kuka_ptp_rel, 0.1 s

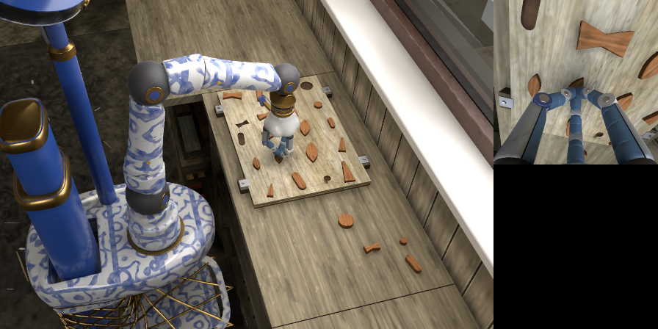R joints -51 5 -46 107 4 70 16, 428 54 841, 0 0 -100, 98 -20 0, 0, tips 0 -7 147, 6 3 147, -7 4 147. Torso joints 274. Base. Camera 90 -921 1943, 16 64 -75, 97 -25 0

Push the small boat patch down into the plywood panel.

PTP_REL {A1 0.17, A2 0.28, A3 0.03, A4 0.39, A5 0.23, A6 -0.57, A7 -0.26}
GRIP(0.4)
SET_thumb({thumb_x 0.0, thumb_y 5.6, thumb_z -4.0})
SET_index({index_x -6.3, index_y -3.2, index_z -5.2})
SET_middle({middle_x 7.1, middle_y -4.2, middle_z -5.1})
